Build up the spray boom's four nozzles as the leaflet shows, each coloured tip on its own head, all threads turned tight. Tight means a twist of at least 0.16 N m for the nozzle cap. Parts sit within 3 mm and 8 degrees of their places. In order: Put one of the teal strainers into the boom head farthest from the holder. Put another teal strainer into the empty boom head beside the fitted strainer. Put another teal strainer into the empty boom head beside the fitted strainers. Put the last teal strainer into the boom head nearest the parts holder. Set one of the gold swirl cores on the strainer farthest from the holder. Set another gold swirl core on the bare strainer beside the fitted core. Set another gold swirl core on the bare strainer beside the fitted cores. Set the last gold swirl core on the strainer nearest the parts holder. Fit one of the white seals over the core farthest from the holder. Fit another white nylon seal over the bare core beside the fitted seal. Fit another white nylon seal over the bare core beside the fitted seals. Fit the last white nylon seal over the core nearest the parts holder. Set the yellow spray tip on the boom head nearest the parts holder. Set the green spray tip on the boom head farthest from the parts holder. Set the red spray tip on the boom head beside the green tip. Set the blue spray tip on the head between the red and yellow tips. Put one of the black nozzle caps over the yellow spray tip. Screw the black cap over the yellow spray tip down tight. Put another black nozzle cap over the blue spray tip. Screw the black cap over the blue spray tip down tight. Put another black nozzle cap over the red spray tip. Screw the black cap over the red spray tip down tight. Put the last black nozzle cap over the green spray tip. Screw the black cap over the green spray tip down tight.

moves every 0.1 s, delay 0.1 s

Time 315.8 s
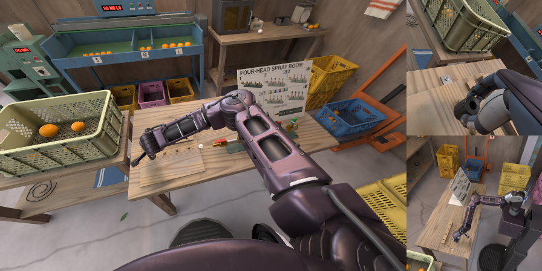C552 R446624327500600500431500573023t512521604i520557605m505556605r492534551l482533546e528556321 E491552

R553483512t502518495i498489497r500500498l500500498e552481503
R554485512t502520494m500492497r500500498e555483499
R554486512i499489497l500501498
R554487511r499501499
R554487512e554484485
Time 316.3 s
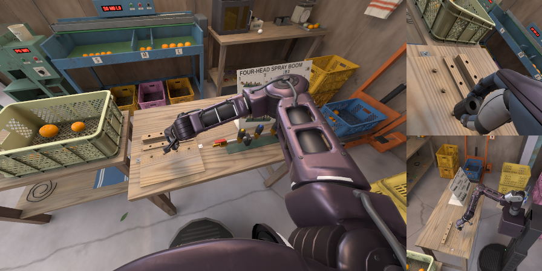C552 R474616334500600500431499573023t513521604i520557605m505556604r492534548l482534544e557548320 E491552

R554486512t502517495m500493498r500501499l500501499e551482481
R553486512t502519494m500492497r500501499e550483477
R554485512r500501499e548485473
R554486512t501513497i498492498m500495498r500501499e543488471
R554486512e540489469
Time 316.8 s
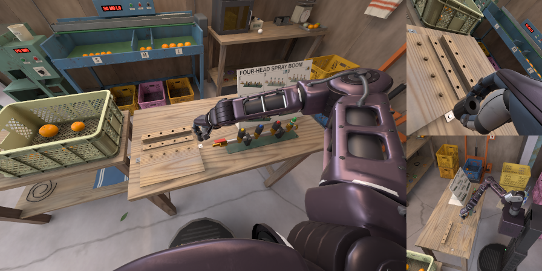C552 R499609341500600500431499573022t513521604i521557605m505556605r492535547l482535543e578541311 E491552

R554486513r500501500e538493467
R554486513e536504466
R554489512t502516496i499491498m500494498e531507467
R554492512t502518495i499490497m500493498
R554494513t502520494i499489497m500492497
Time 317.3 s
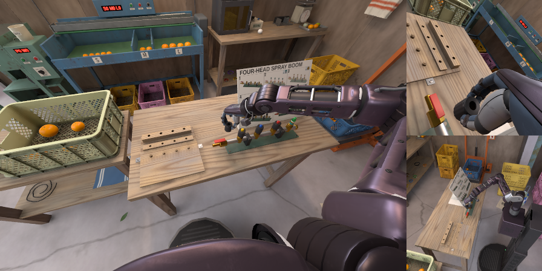C552 R528602348499600500431500573023t512521604i520557605m505556605r492536547l482535543e597540294 E491552

R555496513
R555498513
R555499513i498489497
R555499513
R555498512e504503493
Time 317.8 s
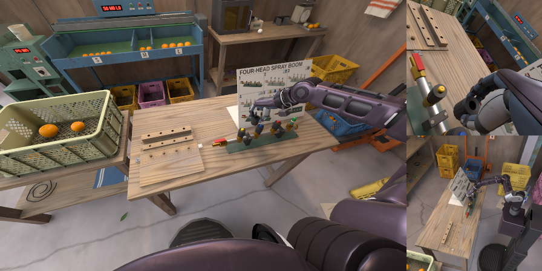C552 R560600356499600500431500573023t513521604i520557605m505556605r492536547l482535543e606545281 E491552

R555498513e502502496
R555498513e498500503
R555499513
R554498513
R549501512
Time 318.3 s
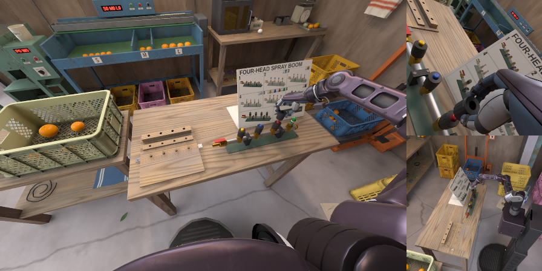C552 R587599362499600500431500573023t513521604i520557605m505556605r492536547l482535543e606546282 E491552

R543503510
R530506507
R517508504
R506505501
R501501499t502513497i499492498m499495499
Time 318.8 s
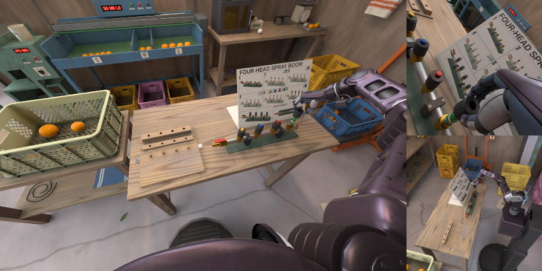C552 R606602367500600500431500572023t513521604i520557605m505556605r492536547l482535543e599549291 E491552

hold
hold
Rt502514496m500495498
hold
hold
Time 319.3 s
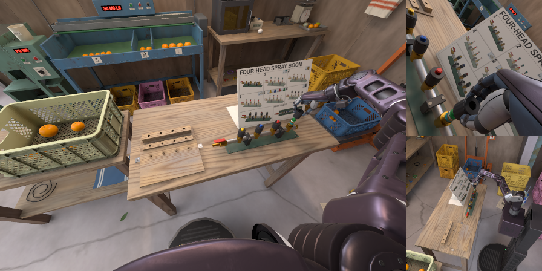C552 R607602367500600500431500573023t513521604i521557605m504556605r492536547l482535543e599549291 E491552

R499498499
hold
hold
hold
R498502500
R498505501
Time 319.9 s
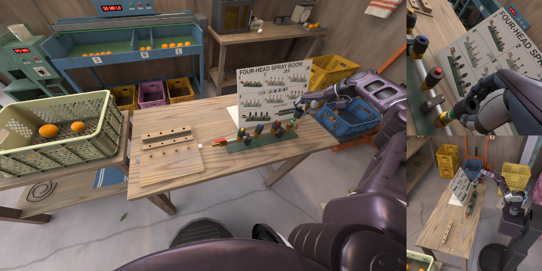C552 R607602367500600500431500573023t513521604i521557605m505556605r492536547l482535543e599549292 E491552

R498509500
R499510499
R499510498
R499509499
R498510499
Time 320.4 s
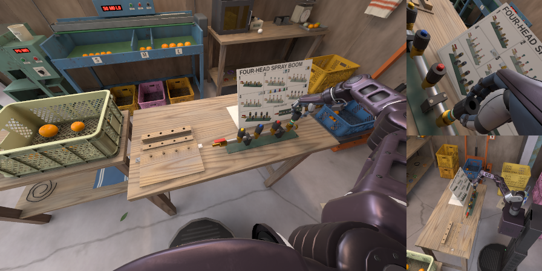C552 R607607367500600500431500573023t513521604i521557605m505556605r492536547l482535543e598551293 E491552

R498510499
R499510499
R499510499
R499508499
R499505499t500513496
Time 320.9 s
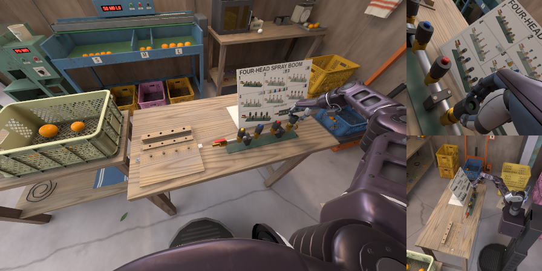C552 R607613367500600500431500573023t513521604i521557605m505556605r492536547l482535543e597555294 E491552

R499502499
Rt501517496i498491498
Rt501519495i498490497m500495498
Rt502521494m500494498
R498501499500501500500
R498501499500504500500
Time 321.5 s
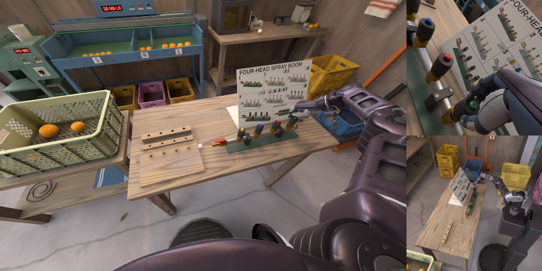C552 R607614368500600500431500573022t513520604i520556605m504555604r492536547l482535543e597555294 E491552

R498501498500510500500t502521494
R498501497500523500500
R499501498500537500500
R498501498500541500500
R498501498500539500500
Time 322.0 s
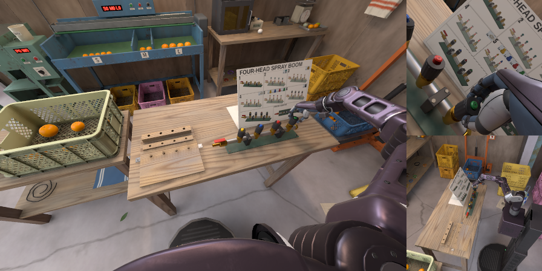C552 R607614367500600500458500591022t510521604i520556605m504556605r492536547l482535543e604552285 E491552

R497501499500537501500
R497501499500538501500t506519494i498489497m501492497e503498495
R497501499500539500500
R498501500500541500500
R498501500501545500500
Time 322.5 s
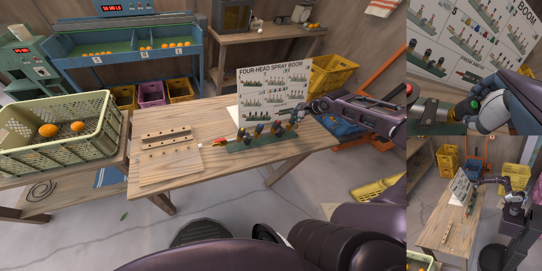C552 R607613367499600500525501597022t510522604i520557605m505557605r492536547l482535543e606548280 E491552

R498501500500550500500
R498501500500553500500
R498501500500552499500t505515496i499490498m500493498
R497500500500538499500t502506499i499496499m500497499
R498499501500520500500t500499500i500501500m500501500
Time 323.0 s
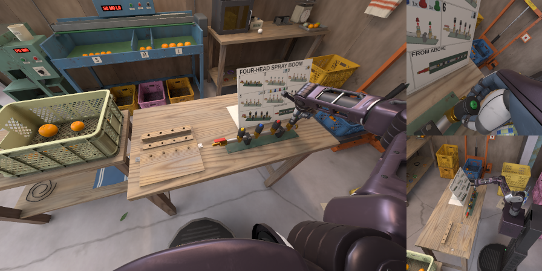C552 R607613367499600501590500543022t511522604i520557605m505556605r492536547l482535543e599547293 E491552

R498499501500488500500t500497500i500503500m500503500
R499500500500461500500t501496500i500505500m500504500e520499474
R499499498500446500500t502495500i500505500m500505500r500500502l500499501
R499499498500443500500t501497500m500503500r500499503l500498504
R499499499501448500500t501499500r500497504l500499503
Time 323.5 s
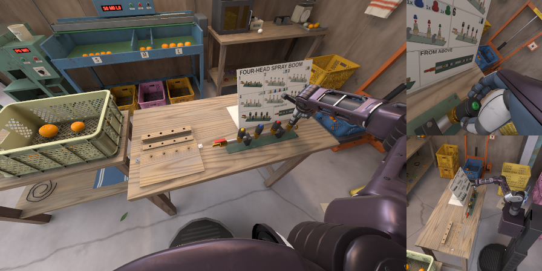C552 R606614367499600500574501567032t511517604i520562606m505562605r492536547l482535543e602549287 E491552

R500499499501455500500r500498505l501499505
R500499499501460500500r500500503
R500499499501462500500r500500503l500500503
R500499500501464499500
R499499500500464499500t501503500i500495499m500497500r500500502l500500501
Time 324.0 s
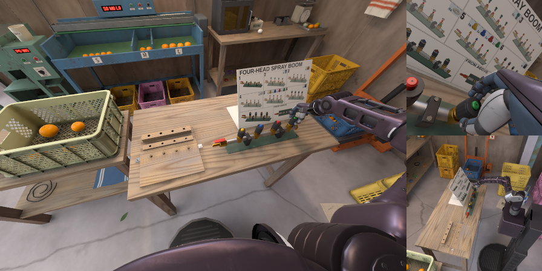C552 R606614367499600500501500600035t512516604i520563606m505563605r492534553l482533549e607551280 E491552

R499499500500460499500t501504500i500494499m500496500
R498499500500456500500i500495500m500496500
R497499499501462501500t500504500i500496500m500496500
R497500499501482501500i499501500m500496500
R499499499500506499500t500498500m500496500
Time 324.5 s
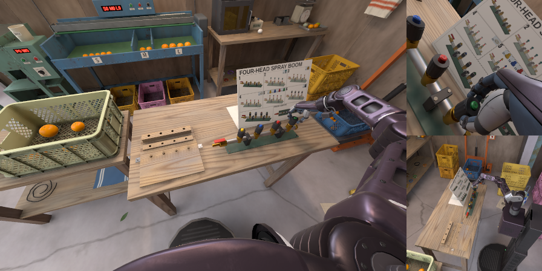C552 R607614367499600500435499576026t513519604i520557605m505558605r492534555l482533550e599556291 E491552

R500499498500527499500t499500500i499500500m500501500
R500499498500539499500t500508499i500495500m500498499
R499499498500542500500t501516496i500491498m500493497r500500497l500500498
R498499499501539500500t502521494i499489497m499489496l501500498
R498499499501538501500t503519494
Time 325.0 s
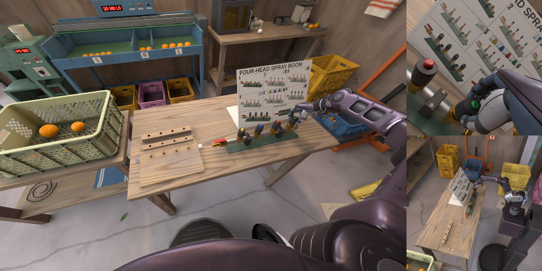C552 R607614367501600499476501597024t512521604i520558605m506558605r492534555l482533549e606553281 E491552

R498499499501539501500t503519494i498489497m499488496r500500498l501500498
R499499500500541500500r500500498
R499499500500544500500r500500498l500500498
R499499500500549500500
R499499499500553500500r500500498l500500498e484498528
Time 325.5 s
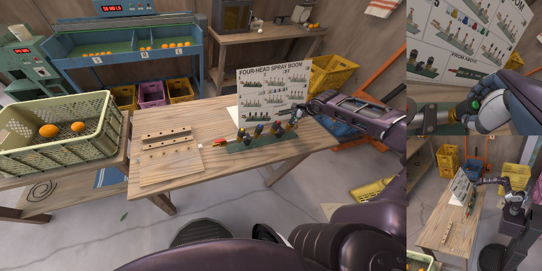C552 R606615367499600500553500585023t512522604i520556605m505557605r492534551l483533546e605551283 E491552

R499499499500555500500
R499499499500547499500t502511498i499494499m500494498
R499499499499530499500t500501500i500499500m500499500r500500501l500500501e483498523
R499499499499504500500t500498500i500502500m500502500
R499499499499473500500t500497500i500504500m500504500
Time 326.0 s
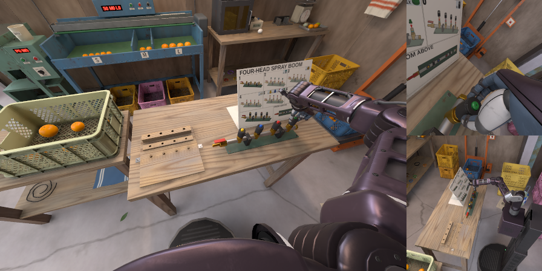C552 R607615367500600501596500528024t511521604i520557605m505558605r492534549l482533545e597551295 E491552

R499499498500451500500t501496500i500505500m500504500
R500499497500443500500t500497500i500503500m500503500
R499499498500446500500t501498500i500502500r500500502l500500501e518500472
R499499499500452500500r500500503l500500503
R499499500501457500500r500500503
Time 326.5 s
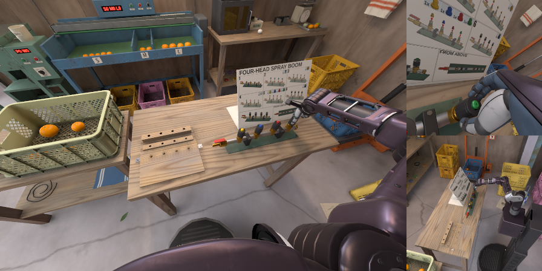C552 R606615367500600499551501586033t512516604i520562605m505563606r492534551l482533546e605551283 E491552

R500500499501460500500r499500503l500500503
R500499500501462500500
R500499500500463500500
R499499500500461500500t500505500i500495500m501495500r500500501
R498499500500458500500
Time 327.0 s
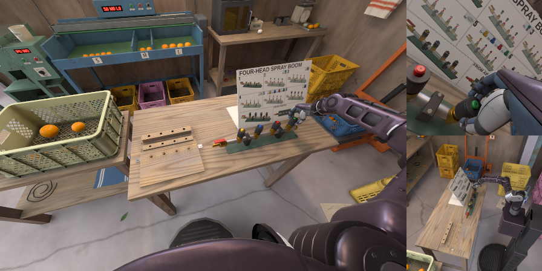C552 R607615367500600500481500598034t512516604i520562605m505563605r491534555l482533550e606553281 E491552

R498499500501457500500i500495500m500494500
R497499499501473500500t500504500i500499500m500494500
R498499499501496500500t500499500m500497500
R499499498500519499500t500508498i500496499m500498498r500500499
R500499498499536499500t501515496i499493498m500495497r500500497l501500498
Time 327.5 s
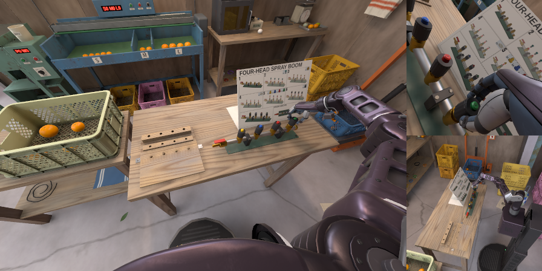C552 R607615367500600500439500579026t513518605i520558605m505556606r491534555l482533550e602556288 E491552

R499499498500541500500t501514497
R499499499501540500500t503514497i499493499m500493498
R498499499501538500500t503515496i499492498m499492497r500500498l501500498
R498499499501538501500t503517495i499491497m499491496r500500498
R498499499500540501500t504519494i498489497m499489496r500500498l500500498
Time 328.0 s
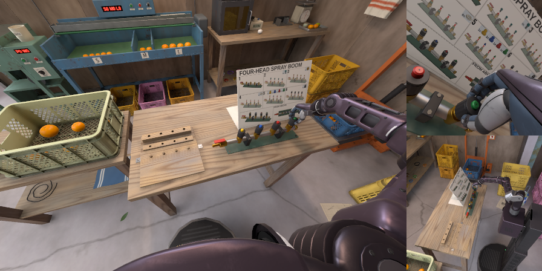C552 R607615367500600500498500600023t512522604i520557605m505557605r492534552l483533547e607553280 E491552

R498499499500543500500i498490497r500500498l500500498
R499498500500547499500r500500498
R499498500500551500500r500501498l500501498e486498526
R499499500500554500500
R499498500500552499500t502514496i499492498m500493497
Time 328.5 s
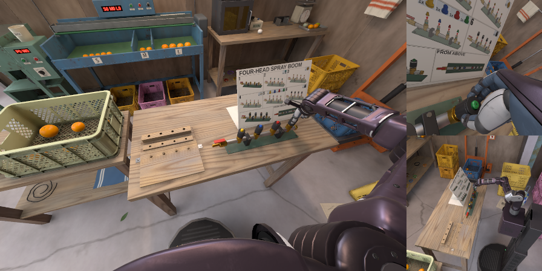C552 R606615367499600500569501572022t512522604i520557605m504556605r492534549l482533544e603552285 E491552

R498498499500537499500t501505499i500497499m500498499r500499500l500499501
Rt500499500i500501500m500501500r500499501e490497514
R499498499499486500500t501497500i500503500m500503500
R499498499499459500500t501495500i500505500m500504500
R499499498500445500500
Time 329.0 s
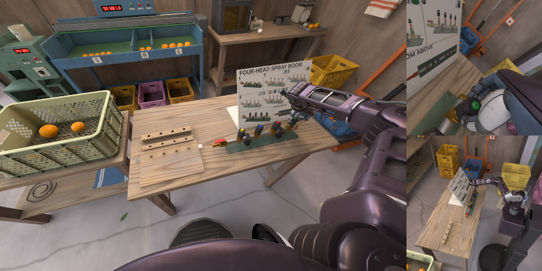C552 R607615367500600500590500544028t512519604i520559605m504560605r492533549l482533545e601551290 E491552

R500499498500443500500m500502500r500500501l500500501
R500500499500449500500r500500502l500500502
R499500499500456500500m501501500l500500503
R499499499501460500500r500501503
R500499499501462500500r500501503l501500503
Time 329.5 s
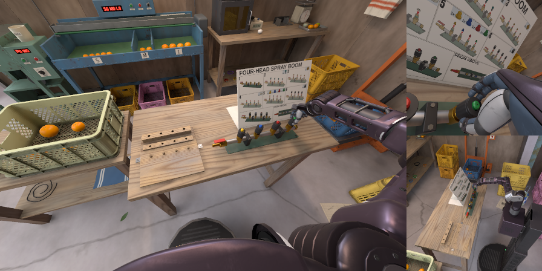C552 R606615367500600499527501596034t512516604i520563605m505562605r492533551l482533547e606552280 E491552

R501499500500463500500r500501503l501500501
R500499500500462500500t500504500i500495500m500495500r500500502l500500502
R498499500500458500500l500500501
R498499500501455500500t500504500i500495500m500495500
R497499500501464500500t500504500i500501500m500495500
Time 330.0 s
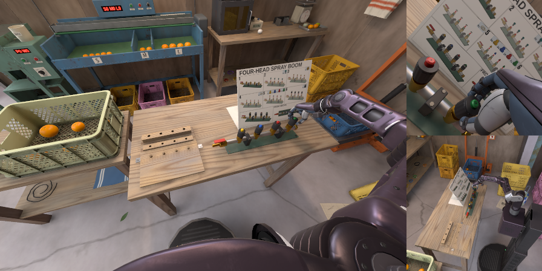C552 R607615367500600499459501591028t512518604i520560605m505559605r492534555l482533550e604555284 E491552

R497499499501481500500t500501500m500500499
Rt501507499i499496499m500497499
Rt501515496i499491498m500494497r500500498l500500498
R499499499500500500500t502521494i499489498m500491497l501500498
Ri499491498m500491497r500500497
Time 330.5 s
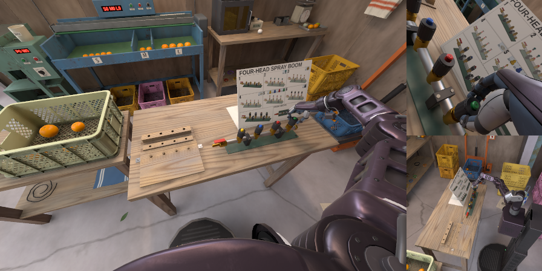C552 R607615367500600501432499573024t513520604i520557605m505557605r492534555l482533549e598558292 E491552

Rt501514497i499493499m500493498l501501498
R499499499500510499500r500500498
R499499499499527499500r500500498l500500498
R499499498500539500500t501515496i499494498r500500498l500500498
R499499498501541500500t502516496r500500498
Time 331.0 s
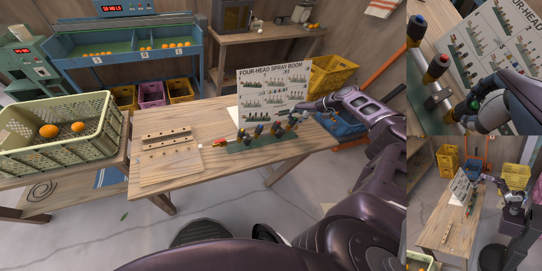C552 R607615367501600499445501584023t512520604i520556605m506556605r492534551l483533546e602557287 E491552

R499500499501540501500t503517495i499492498m499492497r500500498l500500498
R498500499500539501500t503519494i498491497m499490496r500501498l500501498
R498499499500540500500i498490497
R499499499500541500500t504519494
R499499499500544500500r499501499l500501499
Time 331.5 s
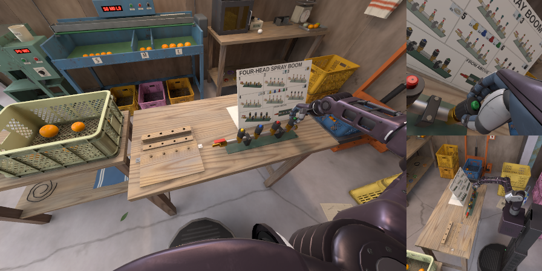C552 R606615367500600500514500599022t511522604i520557605m505557605r492535548l482534543e607553279 E491552

R499499499500550500500
R499499500500555500500
R499499500500556500500
R499499499499548500500t501511497i499494498m500494498e476498535
R498499499499531500500t500501500i500499500m500499500
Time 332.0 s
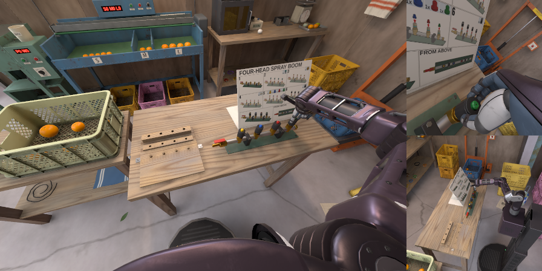C552 R607615367499600501590500543023t513522604i520557605m505557605r491535547l482535543e598553292 E491552

R499499499500505499500t500498500i500502500m500502500e496494506
R499499499500473500500t501497500i500504500m500504500
R499499498499452500500t501496500i500505500m500504500
R500499498499444500500i500503500m500503500
R500499498500446500500m500502500r500500501l500500501
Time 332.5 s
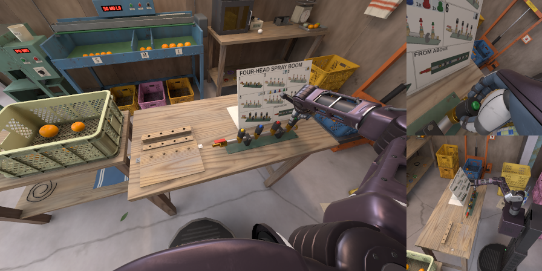C552 R607615367499600500580500560030t512518604i520561605m505561605r491535547l482535543e602552288 E491552

R499499499501451500500i500501500r500498503l500498504
R499499499501456500500r500499505l500499503
R500499500500460500500r500499503l501499505
R501499500500461500500r500500502
R500499500501462499500t500501500i500499500m501499500r500500504l501499503
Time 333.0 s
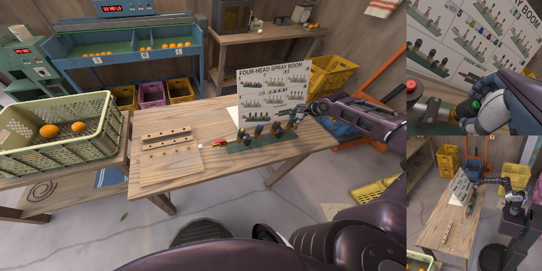C552 R607615367500600500500500600034t513516604i520563605m505563605r491534552l482533547e607553280 E491552

R499499500501460500500t500505500i500496500m501495500l500499502
R498499500500457500500
R497499500500459500500t500504500i500495500m500495500
R497500499501476500500t500504500i500495500m500495500
R498500499501499500500t500499500i500496500m499500500
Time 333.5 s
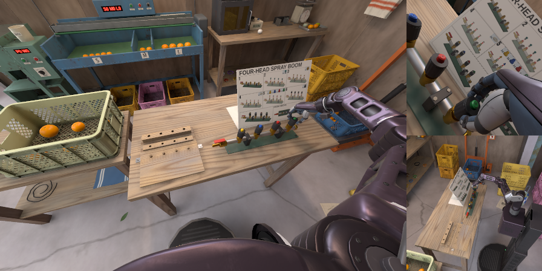C552 R607615367500600500439500579026t513519604i520559605m506558606r492534555l482532550e600558290 E491552

R500499498500521499500i500495500m500501500
R500499498499537499500t500509498i499498499m500496498
R500499498500542500500t501517496i498494498m500491497r500500498l501501498
R499499499501541500500t502522494i498490497m499488496
R499499499501539500500t502520494m499488496r500500498
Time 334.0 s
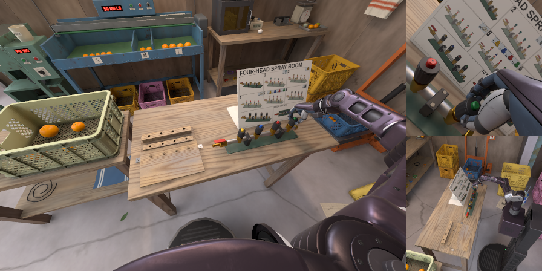C552 R607615367500600499479501598023t513521604i520556605m505557605r492534554l482533549e606554280 E491552

R499499499501540501500t502519494r500500498l500500498
R499499499500540501500i498490497r500500498
R499499499500543500500r500500498l500500498
R499499500500548500500e491498518
R499499500500552500500m500488495r500500498l500501498
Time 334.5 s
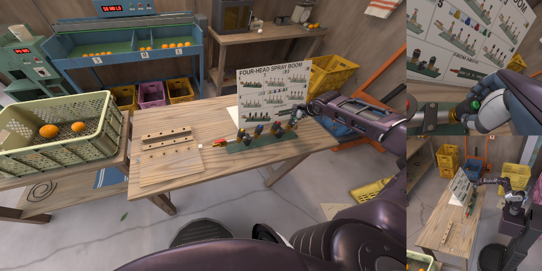C552 R606615367499600500550500586022t513522604i520556605m504557606r492534551l482533546e605553283 E491552

R500499499500554499500
R499499499500550499500t501512497i499493498m500492497l500500499
R499499499500534500500t500503500i500498500m500498500r500500501l500499501e482497523
R499499498500510500500t500499500i500502500m500502500
R499499498500478500500t500497500i500504500m500504500
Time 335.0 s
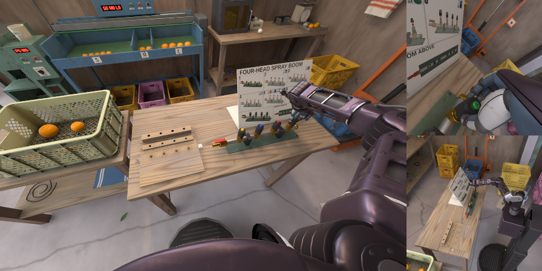C552 R607615367500600501596500529023t512521604i521556605m504557606r492534550l482534545e597553294 E491552

R499500498500454500500t500495500i500506500m500506500r500500501
R499499498500444500500t500495500i499505500r500500502l500500501
R499498499500444500500t500497500m501502500r500500503l501500503
R499499500501449500500
R499499500501455500500r500500502l500500503
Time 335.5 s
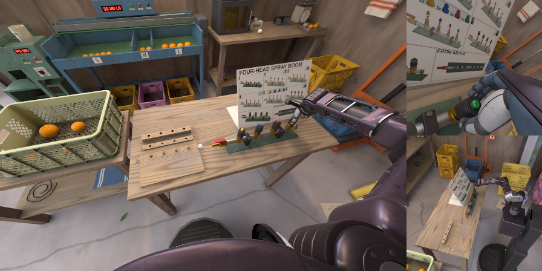C552 R606615367500600499554501584035t512516604i520563605m505564606r492534553l482533547e605552283 E491552

R499498500501459500500r500500502
R500498500501461500500l500500501
R501499499501462500500
R499499500500461500500t500505500i500495500m500494500
R498499500500459500500
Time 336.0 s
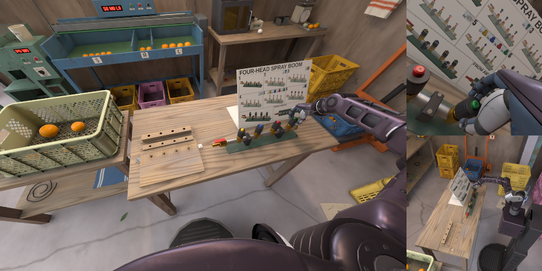C552 R607615367500600500476500597035t512515604i520563605m505563606r492534555l482533550e605555282 E491552

R498499500501457500500t500505500i500495500m500494500
R498499500501471500500t500504500i500494500m500494499
R497499499501492500500t500500499i500499500m500498499
R499499498500515499500t501509498i500497499m500497499r500500499l500500499
R500499498500533499500t501519495i499494498m500494498r500500497l500500498
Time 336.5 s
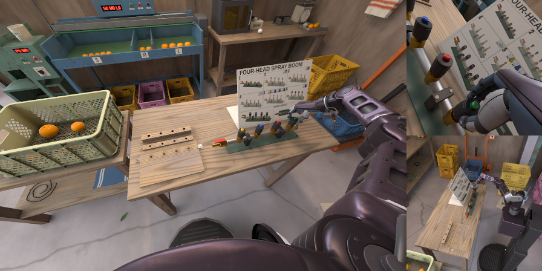C552 R607615367500600500435500576026t513518605i520557606m505556605r492534555l482533550e600558290 E491552

R500499498500542500500t502522493i499491497m500491496l501500498
R498499498501541500500t503520494i499490497m499490496l501500498
R498499499501539501500t503520494i499489497m499488496r500500498l501501498
R498499499500539501500r500500498e503493496
R498499499500540500500t504520494m500489496r500500498l500500498
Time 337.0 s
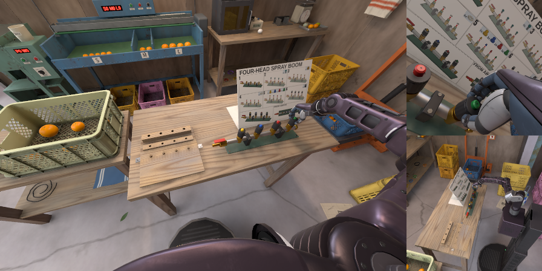C552 R607615367500600500502500600022t511522604i520557605m505557605r492534552l483534547e607553279 E491552

R498499500500543500500
R499499500500547500500r500500498l500500498
R499499500500551500500e487499524
R499499500500554500500
R499498500499553499500t504516496i498491498m500491497r500501499
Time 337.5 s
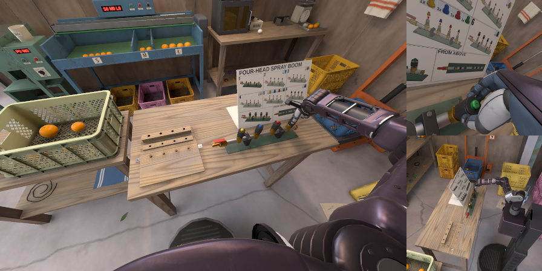C552 R606615367499600501568500573022t512522604i521557605m505557606r492534549l482534544e604553285 E491552

R498499500499539499500t501506499i499497499m500497499r500501500
R498499499500519499500t500499500i500501500m500501500r500500501e489496514
R499498499500488500500t500498500i501503500m500503500
R499499499499461500500t501496500i501505500m500505500
R499499498499446500500t502495500i500505500m500505500r500500502l500500501
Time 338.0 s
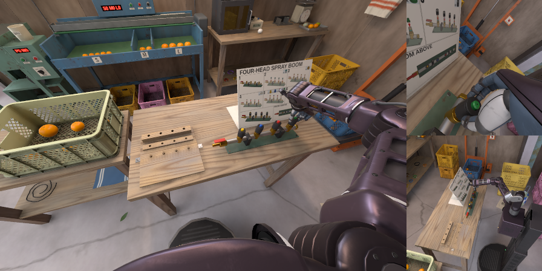C552 R607615367500600501594500535027t511520604i520559605m505559606r492534550l482534544e598551293 E491552

R500499498500443500500i499503500m500504499r500500504
R500499499500448500500t501498500m500501499l500499504
R500499499501454500500r500500503
R499499499501458500500l500500503
R500499499500461500500r500500502l500500501
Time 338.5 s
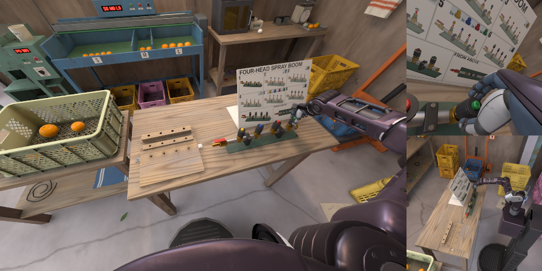C552 R606615367500600500528501596035t513515604i520563605m505563605r492534554l482533548e607552280 E491552

R501499500500463500500l500500502
R500499500501462499500t500505500i500495500m500496500
R499499500501459499500
R498499500500457500500i500495500m500496500
R497499500500463501500t500504500i500499500m500496500
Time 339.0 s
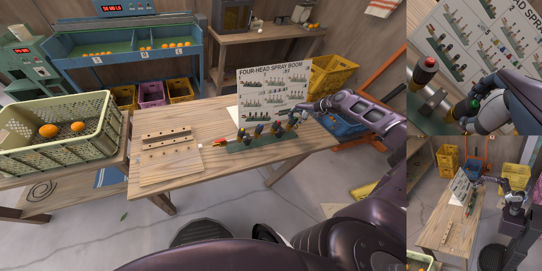C552 R607615367501600500460500591029t513519604i520560605m505560605r492534556l482533550e604555284 E491552

R497500499501480500500t500504500m500496500
Rt500499500i500501500m500496500
R499499499500499500500t500503500i500498500m500499500
Rt500511498i499494499m500496499r500500498l500500499
Rt501516496i499492498m500493497l501500498
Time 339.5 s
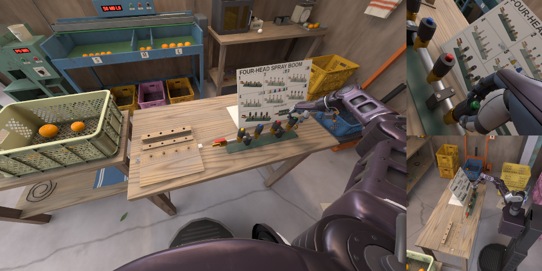C552 R607615367499600500431499573026t513519605i520558605m505557605r492534556l482533550e598559293 E491552

Rt500514497i499495499m500495498r500500497
R499499499500508499500t500515496i500494499m500494498l501500498
R499499499500525499500t500515496r500500498l500500498
R499499499500539499500t501517495i499493498m500493497r500500498l500500498
R499499498500542500500r500500498l500500498
